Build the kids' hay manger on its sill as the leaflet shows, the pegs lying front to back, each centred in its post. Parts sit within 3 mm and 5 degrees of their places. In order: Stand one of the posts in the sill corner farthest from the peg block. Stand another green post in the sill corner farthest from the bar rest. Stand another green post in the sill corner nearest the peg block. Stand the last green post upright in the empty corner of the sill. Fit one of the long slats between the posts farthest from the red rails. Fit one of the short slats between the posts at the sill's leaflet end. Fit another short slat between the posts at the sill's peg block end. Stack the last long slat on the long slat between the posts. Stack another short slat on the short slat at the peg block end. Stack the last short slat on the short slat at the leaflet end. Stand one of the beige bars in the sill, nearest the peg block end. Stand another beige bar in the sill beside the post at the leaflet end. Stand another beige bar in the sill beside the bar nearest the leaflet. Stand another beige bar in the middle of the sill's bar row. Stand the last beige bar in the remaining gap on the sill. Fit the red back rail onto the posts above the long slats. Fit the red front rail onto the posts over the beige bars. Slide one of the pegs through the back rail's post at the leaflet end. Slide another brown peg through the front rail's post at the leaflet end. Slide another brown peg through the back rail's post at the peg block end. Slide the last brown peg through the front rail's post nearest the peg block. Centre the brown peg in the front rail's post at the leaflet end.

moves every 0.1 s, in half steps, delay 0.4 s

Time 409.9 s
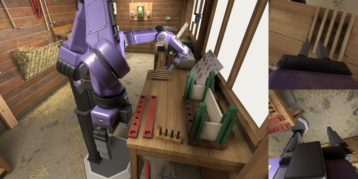C532 R488580316500600500467500406094e468491390 L576639559444582487506519598030e546550527

hold
hold
hold
hold
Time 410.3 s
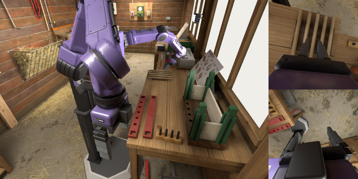C532 R487580316500600500467500406094e468491390 L571640570444582508517502599030e548549521

L491522500
L483544501
L475564502
L472570506
L476562504
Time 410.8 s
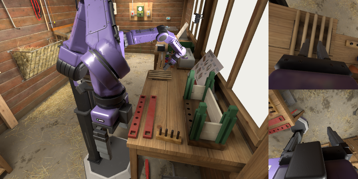C532 R487580316500600500467500406094e468491390 L571640570443582511518500598030e548549520

L480550504499502498500
L487534501
L492520501
hold
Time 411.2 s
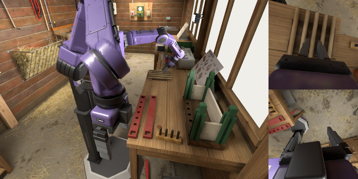C532 R487580316500600500467500406094e468491390 L568648571443582511518500598030e548553520

L497504499500500500470
hold
hold
L500500500
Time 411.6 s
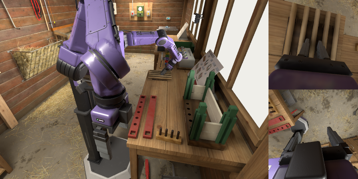C532 R487580316500600500467500406094e468491390 L565654571444582511519500598030e548556521

hold
L500492500
L500480500e502488490
L500460500
L498442501
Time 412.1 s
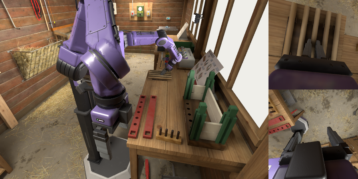C532 R487580316500600500467500406094e468491390 L565655571444582511519500598016e548557521

L500426500
L498420501
L497438499
hold
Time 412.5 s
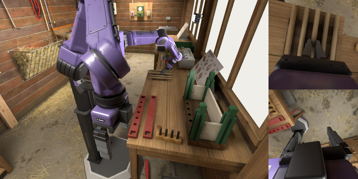C532 R488580316500600500467500406094e468491390 L565652571444582511519500598016e548555520

hold
hold
hold
L489492485
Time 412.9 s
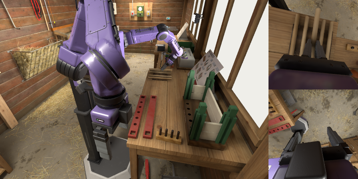C532 R487580316500600500467500406094e468491390 L565640571444582511519500598016e548545518

L476482465
L463470427498498496500
L457460392494496492500e482412418
L462454359485496485500
L469452341475498478500
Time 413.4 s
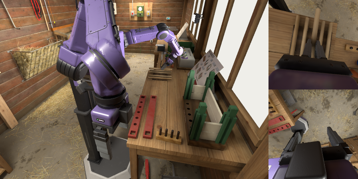C532 R488580316500600500467500406094e468491390 L564640570444582511519500598016e548543516

L481454332467500471500
L490456328464504468500e431384458
L498458326461508465500e427394469
L503458324461510465500
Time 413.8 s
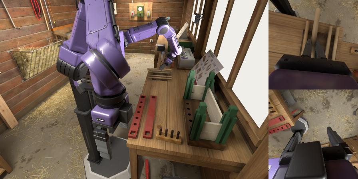C532 R488580316500600500467500406094e468491390 L559634555448585507518503598016e544528504

L510460323462512462500
L513460322463512460500
L516462323464514457500e428432505
L519462324464514457500e434442509
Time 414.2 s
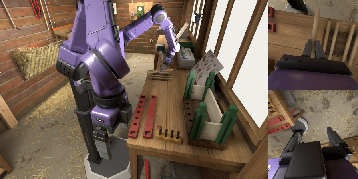C532 R487580316500600500467500406094e468491390 L557628529464593492522517596016e533511498

L520462323465514456500
L522464322467514455500
L525464323468514453500
L527466322470514452500
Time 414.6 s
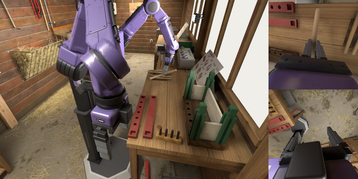C532 R488580316500600500467500406094e468491390 L559623505480595478531528591016e525502498

L529466323474514450500
L529468323475514448500
L528472321477514447500
L527472324477514449500
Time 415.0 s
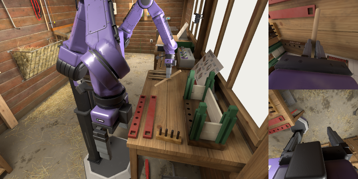C532 R487580316500600500467500406094e468491390 L562618479499593463545533583016e517496500

L534470328479512448500
L542468333480510445500
L549470332481508443500
L547476329482506444500e580616439
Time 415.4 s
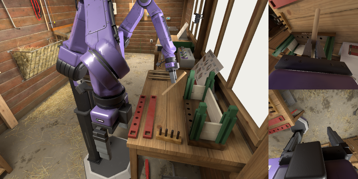C532 R487580316500600500467500406094e468491390 L566614448522583449562529573016e524502516

L542490327486508449500
L537504331491510456500
L530518354494510467500
L523528383497506479500
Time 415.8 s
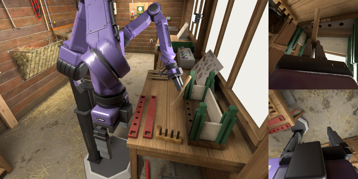C532 R488580316500600500467500406094e468491390 L571611423539571441573516567016e539521519

L517530418
L511526449
L508518473
L503510488500500500500
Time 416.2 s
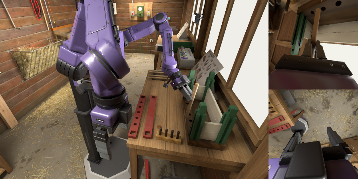C532 R488580316500600500467500406094e468491390 L577612399550559436578502563016e545531500

hold
hold
hold
hold
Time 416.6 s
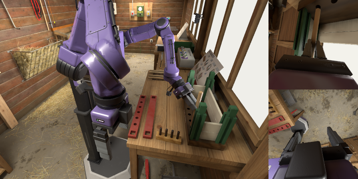C532 R487580316500600500467500406094e468491390 L578615391551557436578499562016e545535494

L500502500
L503504501
L501510502
L501514502
L500516500
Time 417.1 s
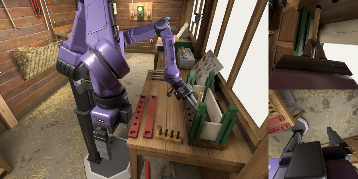C532 R487580316500600500467500406094e468491390 L578616390551557436578499562016e545535493

L500518500
L500522500
L500528500e508530503
L500532500e508532503
